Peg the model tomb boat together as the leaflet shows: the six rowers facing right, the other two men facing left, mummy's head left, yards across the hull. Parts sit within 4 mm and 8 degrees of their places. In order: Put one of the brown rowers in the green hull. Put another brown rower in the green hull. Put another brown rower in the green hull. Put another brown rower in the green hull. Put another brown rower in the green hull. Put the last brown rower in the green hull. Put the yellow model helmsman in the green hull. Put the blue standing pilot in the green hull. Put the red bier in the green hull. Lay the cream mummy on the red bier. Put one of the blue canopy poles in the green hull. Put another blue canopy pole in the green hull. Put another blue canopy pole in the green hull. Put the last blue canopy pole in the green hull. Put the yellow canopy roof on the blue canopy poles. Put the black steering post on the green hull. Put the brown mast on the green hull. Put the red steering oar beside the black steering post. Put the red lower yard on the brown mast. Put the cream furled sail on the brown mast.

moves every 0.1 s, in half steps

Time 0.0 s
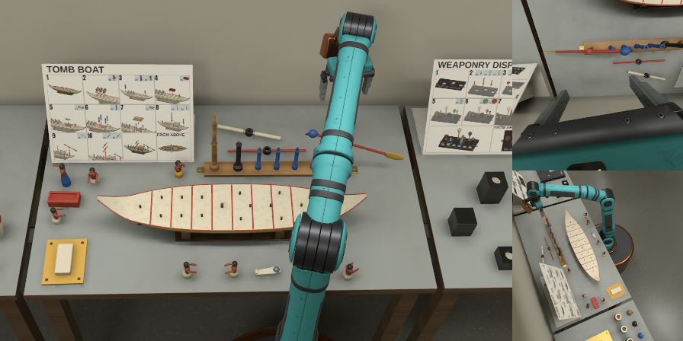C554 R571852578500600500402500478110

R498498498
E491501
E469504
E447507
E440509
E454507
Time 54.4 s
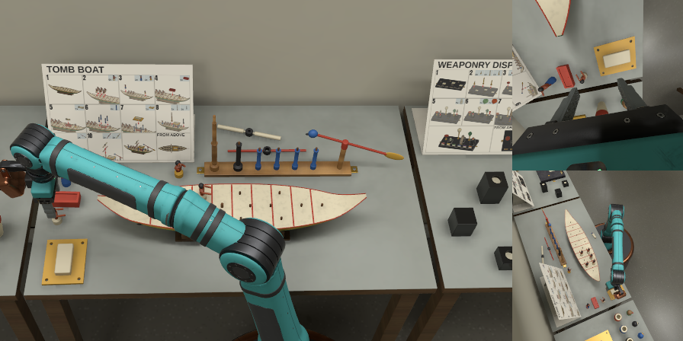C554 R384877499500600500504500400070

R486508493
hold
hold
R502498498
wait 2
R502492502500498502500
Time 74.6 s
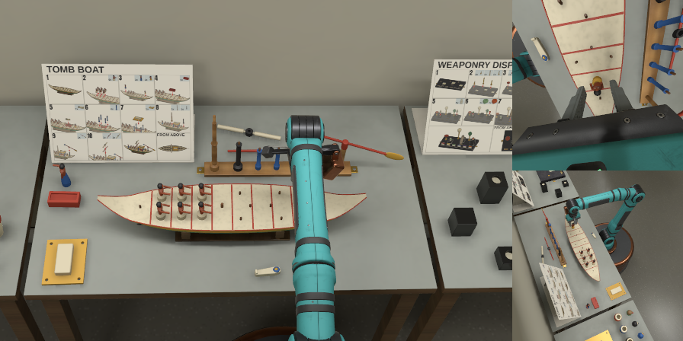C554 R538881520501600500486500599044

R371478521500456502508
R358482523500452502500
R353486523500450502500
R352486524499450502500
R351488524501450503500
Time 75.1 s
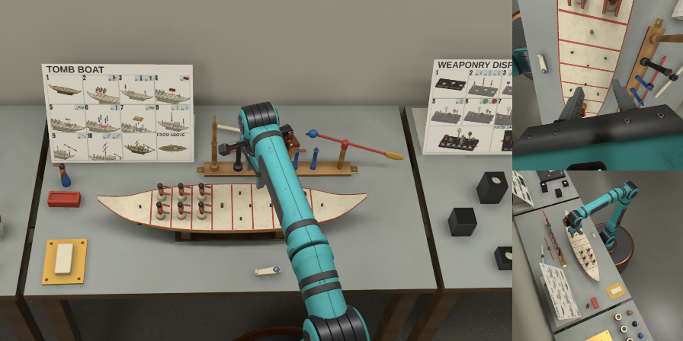C554 R509878525501600500454500589052

R352488523501450503500
R352490522501450503500
R350492524501450503500
R351494524499450502500
R351498523500450503500
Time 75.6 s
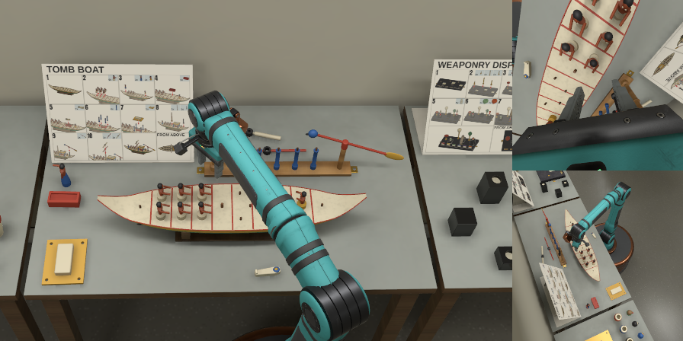C554 R479876530501600501426500568052

R351500523500448503500
R352506524500448503500
R352508524500450503500
R352512524499450503500
R352516524499450503500
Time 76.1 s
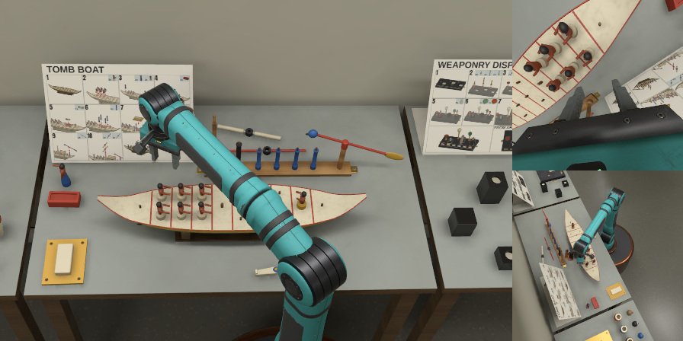C554 R449877535500600501407500537052

R353520524499450503500
R353522523499450503500
R355526524499450502500
R356528524500450502500
R356530524500450502500
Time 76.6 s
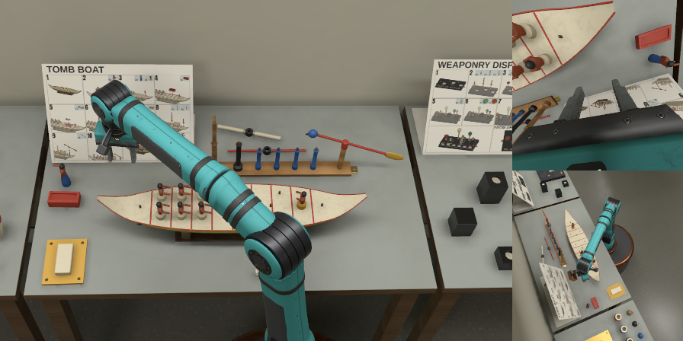C554 R420883540500600500400500503052

R357530523500450502500
R358530525500450502500
R358530525500450502500
R363530524500450502500
R372532523500454502500
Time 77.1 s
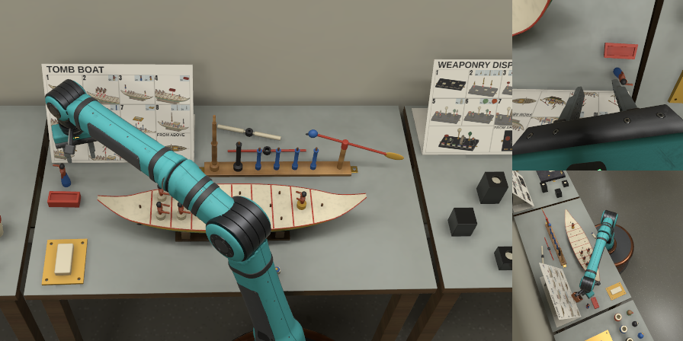C554 R391889545500600499405500468052

R394530518499462502500
R420530513499470502500
R451526507500480500500
R476520504
R491514500
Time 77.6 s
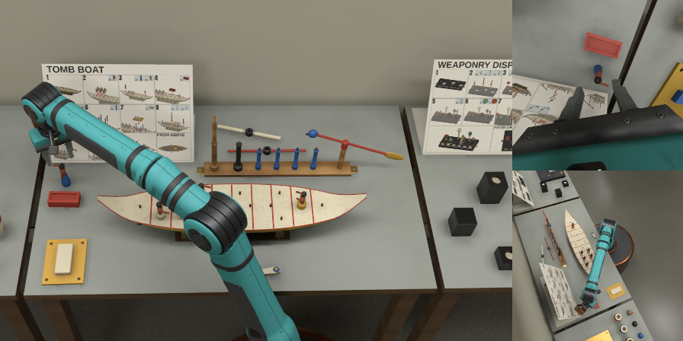C554 R377895548500600499412500452052

R498508499
hold
hold
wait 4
R504496500
hold
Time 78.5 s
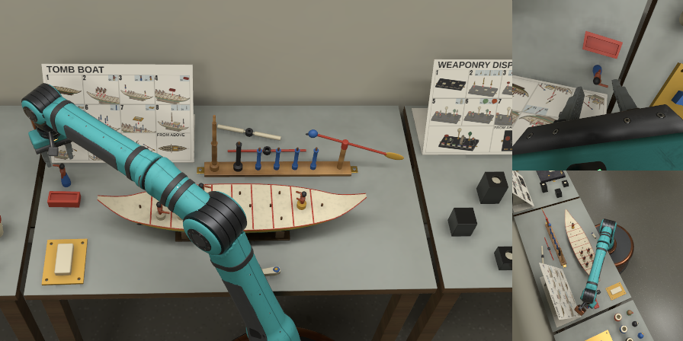C554 R377896548500600499412499452052

hold
hold
R504496497
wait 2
R510496494502478501500
R517496486502456501500
R525494480502432504500
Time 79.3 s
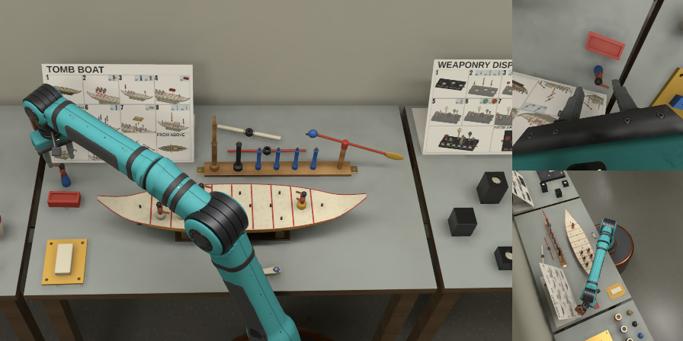C554 R378896547500600500417500444052

R527492477502418504500
R517492486503414503500
R503492494501414501500
R486494505502410499500
R479494512501406497500
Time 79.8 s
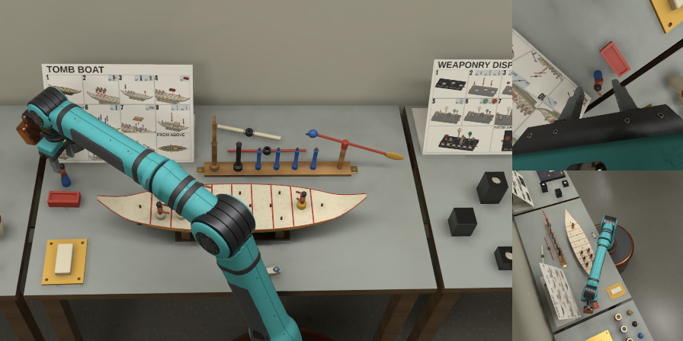C554 R380895545498600500463500407052

R479498513499422498500
R486502510500448498500
R495504505500474500500
hold
R502500498500496500500
